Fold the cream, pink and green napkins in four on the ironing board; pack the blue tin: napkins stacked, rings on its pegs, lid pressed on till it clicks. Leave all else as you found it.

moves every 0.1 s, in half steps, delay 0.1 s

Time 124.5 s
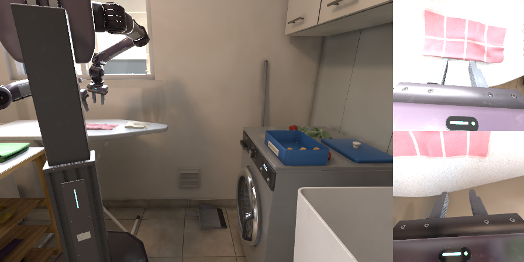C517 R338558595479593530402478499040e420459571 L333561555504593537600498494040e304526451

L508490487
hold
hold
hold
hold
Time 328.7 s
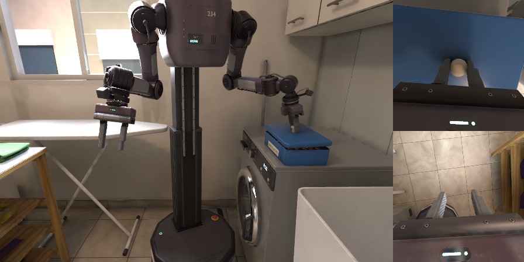C517 R432559400487593466401488505048e446525502 L613571481528596503502502400031e550519554

L498516502
L500514502
L501510504
L505502509
L507498509500500498500
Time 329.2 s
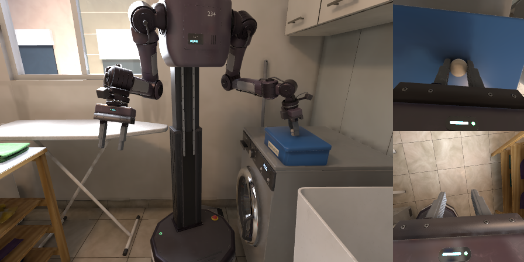C517 R432559400487593466401488505048e446525502 L614575481528596503501502400031e548520553

L507498509
L505502507500500502500
L501508504497500506500
L500510502497500506500
L500510502497500504500
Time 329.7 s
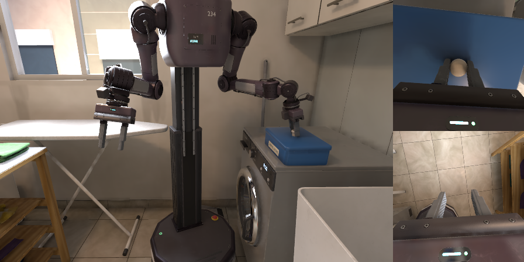C517 R433559400487593466401488505048e446525502 L615576482526597501501501400031e543521549

L498510502498500502500
L498510502
L498506502
L498502502
hold
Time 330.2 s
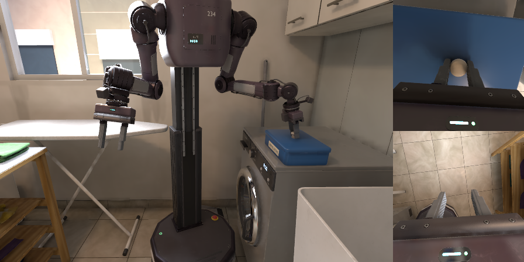C517 R432559400487593466401488505048e446525502 L615579482525597500501500400031e539522546

hold
L498514502
L498524502
L497534504
L497544504
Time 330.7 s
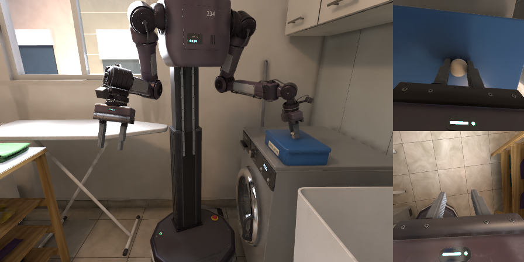C517 R432559400488593466401489505048e446524502 L615579482526596500501499400031e539522546

L498544502
L498538502
L498526502501500506500
L498510502
L498494502
